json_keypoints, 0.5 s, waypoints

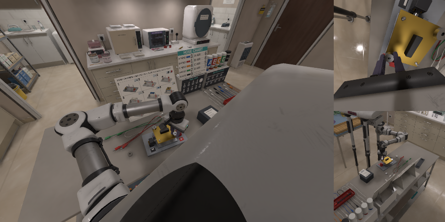R 454 -327 92, 0 -1 -100, 98 20 0, 22. Base. Camera 230 -56 597, 53 -49 -69, -68 -73 0
{"arm": {"points": [453.4, -326.4, 211.8, 432.9, -331.5, 91.8, 474.5, -322.9, 91.9]}, "base": [0.0, 0.0, 0.000]}

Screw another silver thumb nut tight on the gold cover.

{"arm": {"points": [452.4, -326.2, 211.9, 434.8, -322.5, 91.8, 471.4, -330.5, 92.0]}, "base": [-0.1, -0.1, 0.000]}
